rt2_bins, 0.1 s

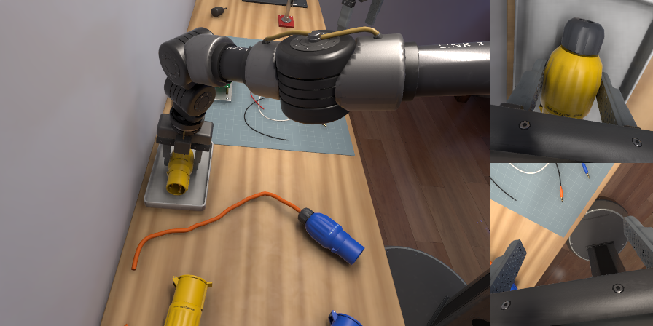R 517 104 275, 0 0 -100, 0 -100 0, 110. L 614 534 25, 11 6 -99, -70 -70 -12, 55. Camera 147 846 631, 45 -51 -73, -68 -73 9

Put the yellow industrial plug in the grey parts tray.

0 128 128 128 128 128 128 0 128 128 128 128 128 128 79
